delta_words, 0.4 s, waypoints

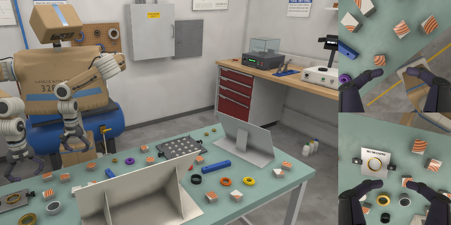R -576 630 764, 1 100 0, 79 0 61, 46, tips 0 -32 130, 0 31 131. L -441 629 946, 0 100 0, -98 0 20, 46, tips 0 32 130, 0 -31 131. Base. Camera 728, -1 41 91, 100 1 0

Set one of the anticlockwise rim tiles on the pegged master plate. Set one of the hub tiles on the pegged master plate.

R right 10 down 1 near 3 tipleft 1 open 1t500500500i500500500 L right 10 down 2 near 3 tipleft 1 open 1t500499500i500500500 B526531525
